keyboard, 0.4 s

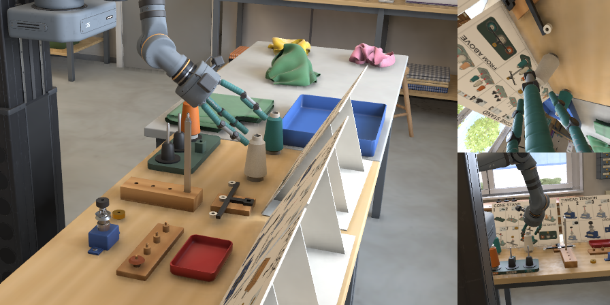R 70 550 1532, 77 64 0, -64 77 1, 74. Base. Camera 682, 1 37 93, 100 -3 0

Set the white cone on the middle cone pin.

> d27 f34 w1
